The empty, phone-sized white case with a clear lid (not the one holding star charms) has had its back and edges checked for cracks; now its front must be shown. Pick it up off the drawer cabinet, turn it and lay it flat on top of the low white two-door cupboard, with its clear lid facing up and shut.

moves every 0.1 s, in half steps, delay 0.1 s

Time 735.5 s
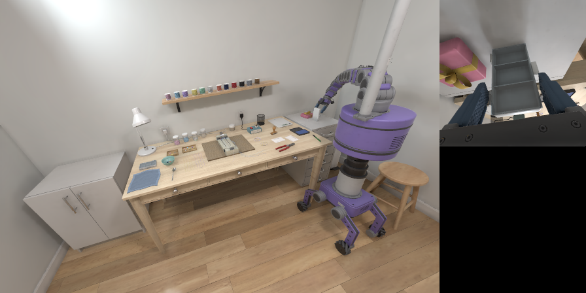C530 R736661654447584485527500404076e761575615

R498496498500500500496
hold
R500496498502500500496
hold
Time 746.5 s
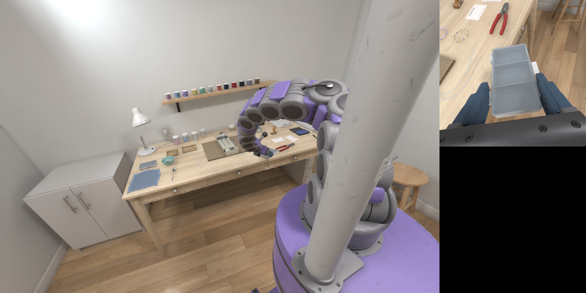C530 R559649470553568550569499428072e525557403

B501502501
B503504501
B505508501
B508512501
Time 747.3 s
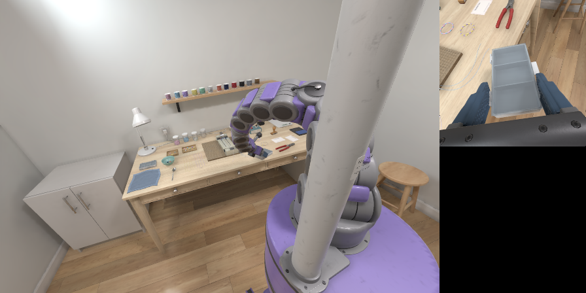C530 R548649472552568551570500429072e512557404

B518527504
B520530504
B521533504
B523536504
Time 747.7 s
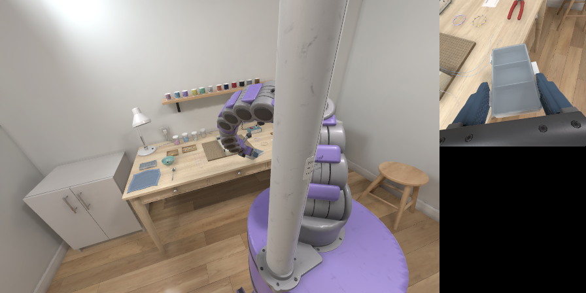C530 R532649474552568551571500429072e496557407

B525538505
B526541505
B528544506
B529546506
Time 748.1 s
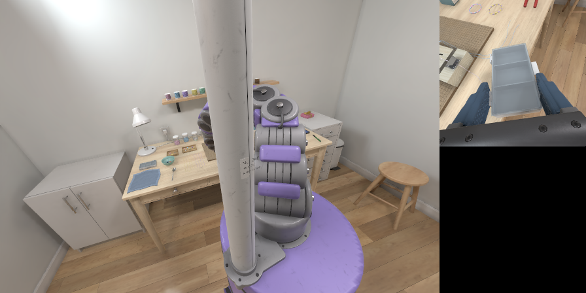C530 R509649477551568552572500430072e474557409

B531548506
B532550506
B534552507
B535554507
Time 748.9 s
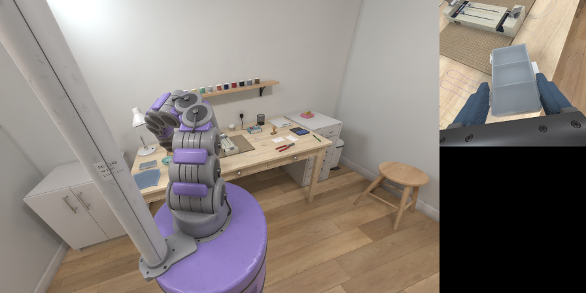C530 R448649484549568554575500433072e415557414

B539561508
B540562508
B540563508
B540563508
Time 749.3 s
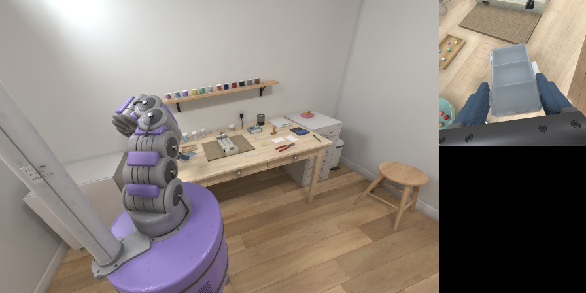C530 R412649486547568555576500435072e381557416

B541563508
B541564508
B541564508
B541564508
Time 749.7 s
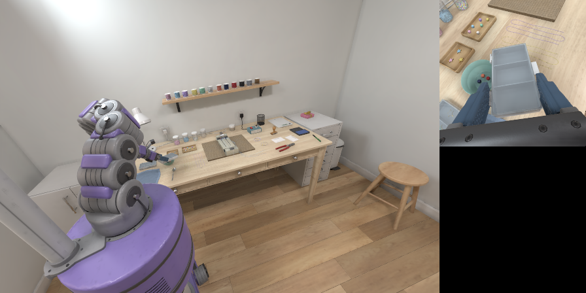C530 R376649488546568557578500437072e345557417

B540563508
B540563508
B540563508
B539562508
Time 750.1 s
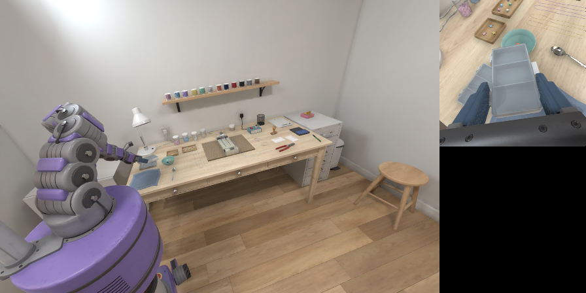C530 R339649489545568558579500439072e310557418

B539561508
B538560507
B537558507
B536556507
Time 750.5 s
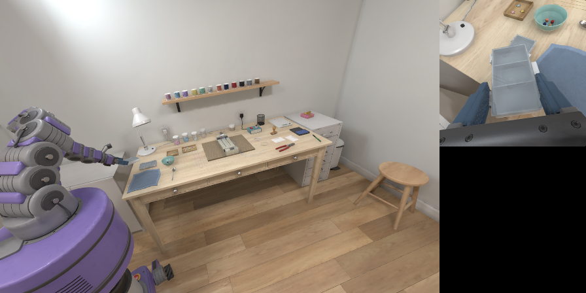C530 R303649489544568559581499441072e277557417

B536555507
B534554507
B533552507
B532550506
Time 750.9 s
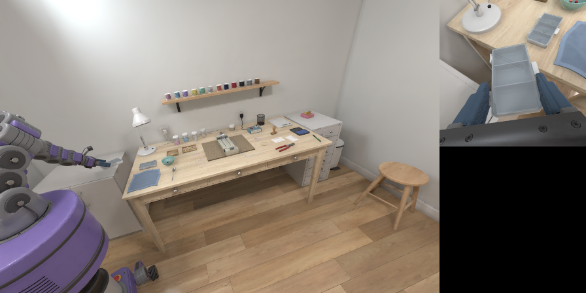C530 R271649488542568560582499443072e247557416

B530547506
B529545506
B528543506
B526540505
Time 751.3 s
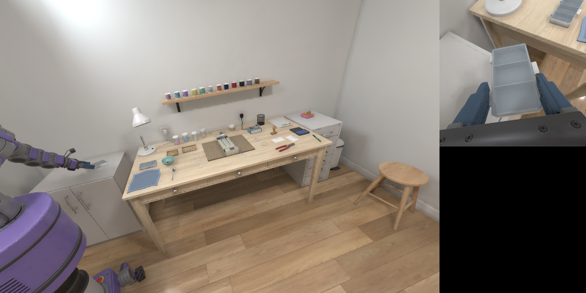C530 R244649487541568561583500444072e222557414

B524537504
B522535504
B520532504
B519529504
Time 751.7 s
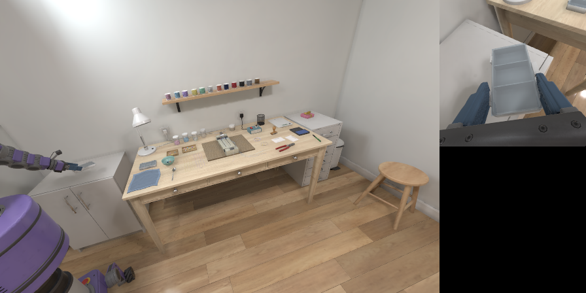C530 R223649486540568561584499445072e203557413

B517526504
B515523503
B513520502
B511517502
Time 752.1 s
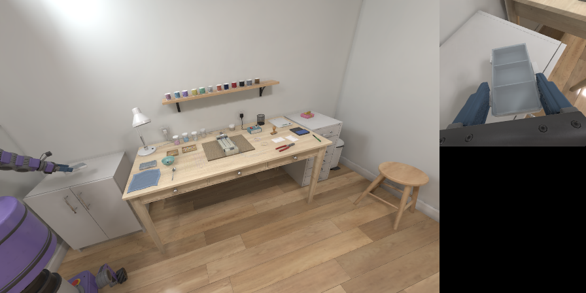C530 R208649485540568561584499446072e190557412

B509514502
B507511501
B504507501
B502504501
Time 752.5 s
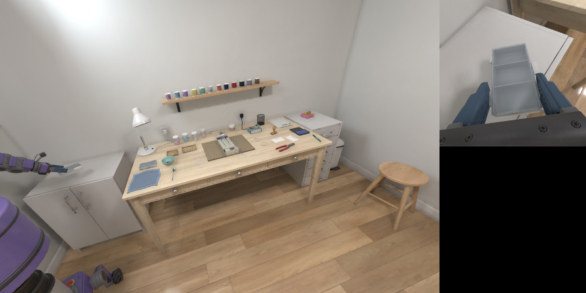C530 R201649484539568562584499446072e184557411

hold
hold
hold
hold
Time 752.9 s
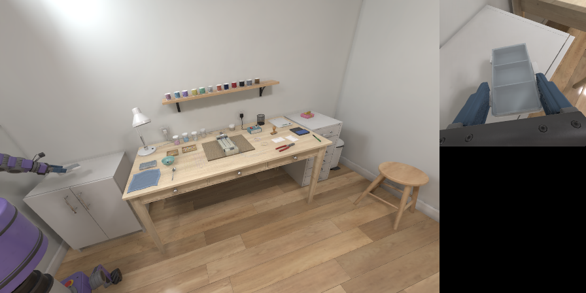C530 R200649484539568562585500447072e183557411

hold
R499510509504500499500
R496524523505500496500e514534537
R489540538509500495500e517554551
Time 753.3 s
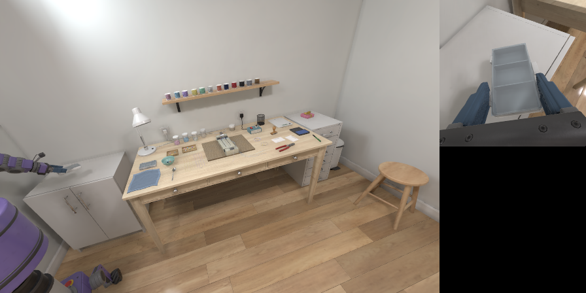C530 R200651485540567562584499446072e184561415

R485546546513500495500e517570556
R485552551515498494500e514584554
R486552552515498494500e507588553
R489550545513500495500e500584539
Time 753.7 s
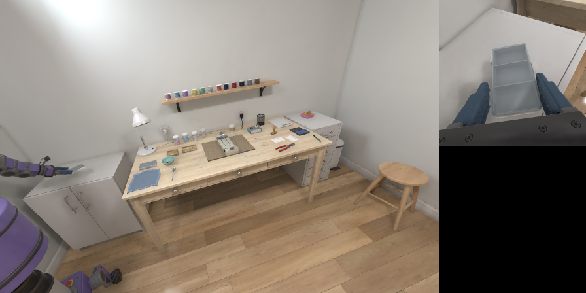C530 R197662496543560567584499446072e187577426

R491542533509500496500
R494536517506498498500
R498534505504498499500
R501526502
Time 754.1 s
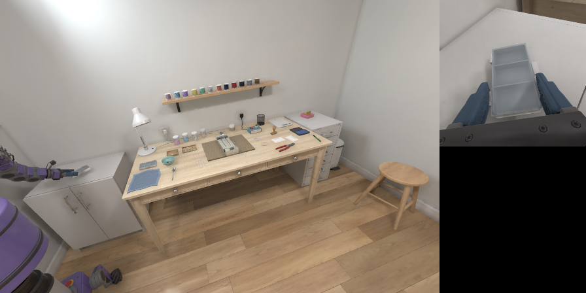C530 R195673502545555571584500446072e188591430

R500518500
R501516497
R500514496e486514503
R499506498
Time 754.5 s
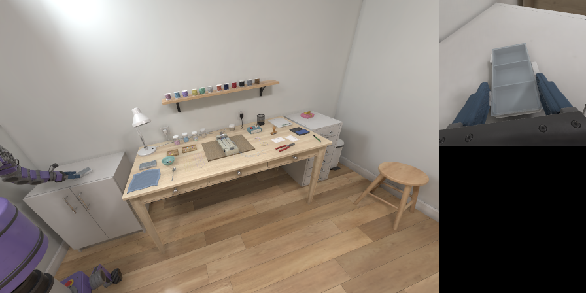C530 R195678502545554571584500446072e188595431

R499498498
hold
hold
hold
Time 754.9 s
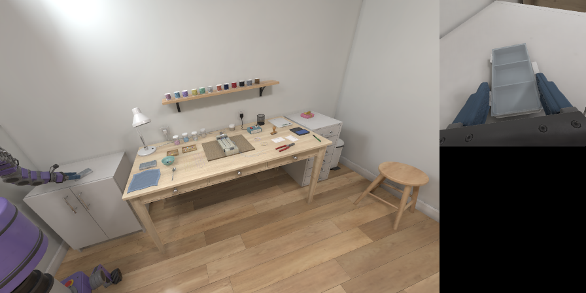C530 R195678502545555571585500447072e187594431

hold
R499500498
R499502498500500500522
hold
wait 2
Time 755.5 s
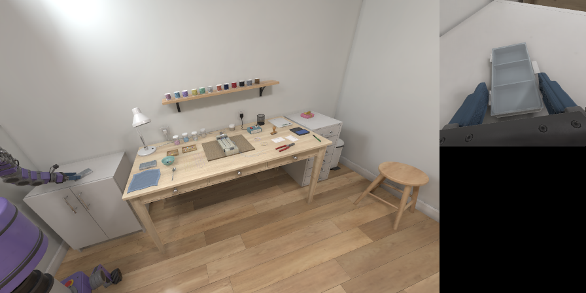C530 R195679502545555571585500447088e187595431

hold
R502496499
R501494497
R493484488
R486470475
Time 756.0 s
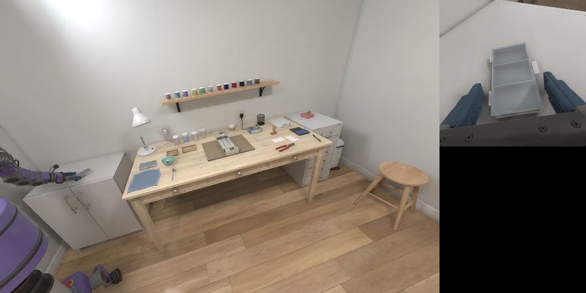C530 R195679502545555571584500446094e186594430

R480460469
R479456467
R482450468496500501500
R482444468491500505500
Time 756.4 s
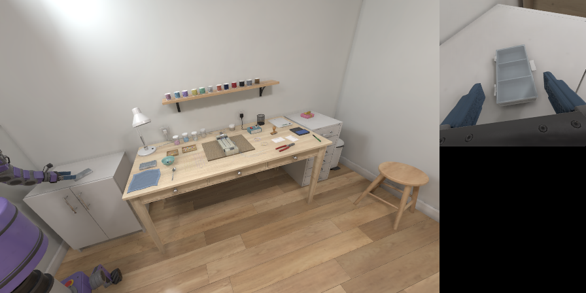C530 R191670496544555571585500447094e181583425

R482430475486500509500e477410479
R487424477481502512500e482398481
R487422482479500512500e481396490
R487428483481500512500
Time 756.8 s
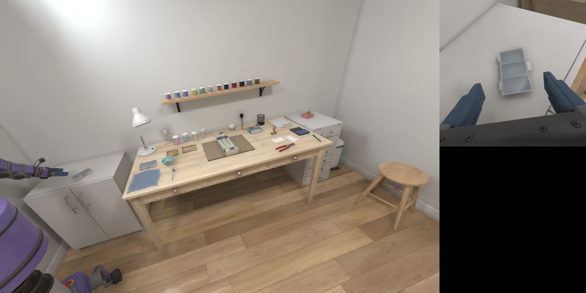C530 R188656491541565564585500447094e176562420

R490442485486500509500
R491460488489500506500
R497480493
hold
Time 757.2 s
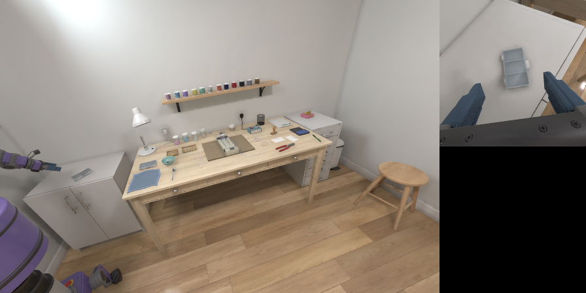C530 R186645488536573558585500447094e175550419

hold
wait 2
R502496499
R503494501
hold
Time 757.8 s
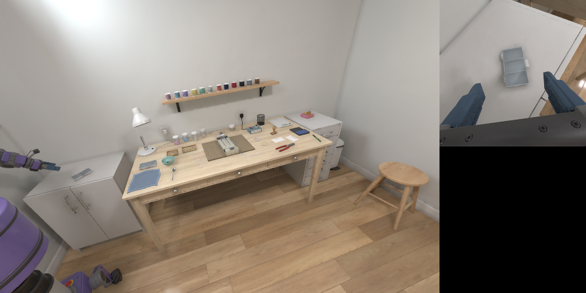C530 R186645488536573558585500447094e175550419

R503496501
hold
hold
hold
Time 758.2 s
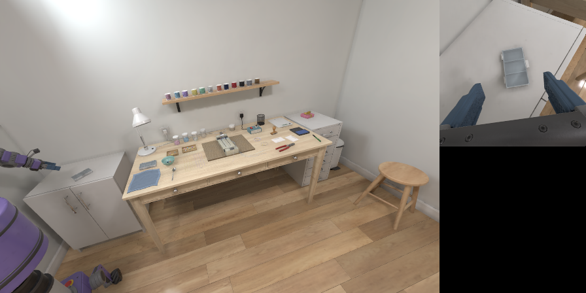C530 R186645488536573558585500447094e175550420

hold
hold
hold
hold
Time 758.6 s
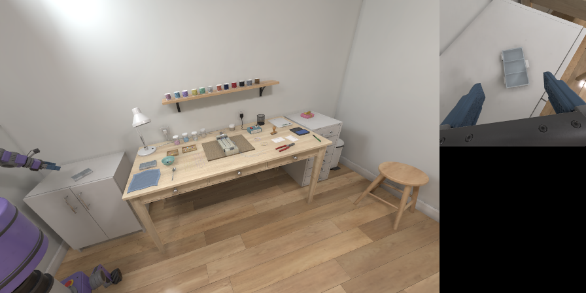C530 R186645488536573558585500447094e175550420

done
